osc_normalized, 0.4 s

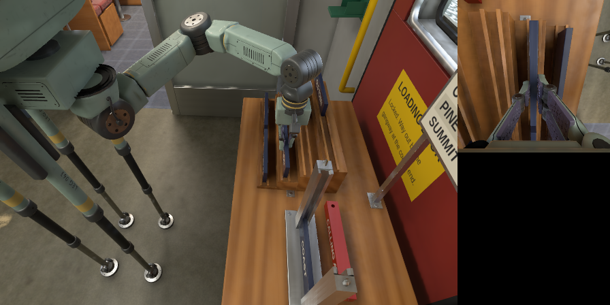R 719 38 92, 0 0 -100, -100 3 0, 11. Base. Camera 607 -476 652, -8 64 -77, 100 7 -4

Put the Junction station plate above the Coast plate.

[0.000, -0.003, 0.087, 0.000, 0.000, 0.000, 0.99, 0.000, 0.000, 0.000]
